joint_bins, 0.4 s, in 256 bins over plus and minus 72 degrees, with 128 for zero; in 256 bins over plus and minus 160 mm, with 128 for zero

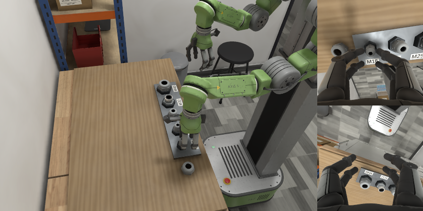R joints -20 -52 88 81 106 164 13, 349 -101 133, 0 0 -100, -39 92 0, 65, tips 18 -40 147, 18 40 147, -18 40 147, -18 -40 147. L joints 8 -20 84 37 45 -126 117, 493 258 63, 0 0 -100, -16 -99 0, 27, tips 19 21 147, 18 -21 147, -18 -22 146, -18 21 146. Torso joints 774. Base. Camera 709 789 832, -14 -68 -72, -98 19 1

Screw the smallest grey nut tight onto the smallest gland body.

128 128 128 128 128 128 128 131 128 128 128 128 128 128 128 128 128 128 128 128 127 127 129 127 127 129 140 6 128 120 124 128 141 123 128 140 123 128 116 123 128 128 128 128
